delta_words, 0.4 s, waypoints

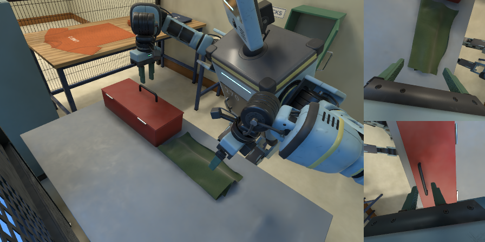R -114 418 734, 0 100 0, -68 0 -73, 34. L 158 469 389, -17 97 18, 70 -1 71, 100. Base. Camera 610, 4 66 75, 100 -7 0

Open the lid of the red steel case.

R right 5 down 59 away 1 tipaway 0 open 1 L right 0 B500500500
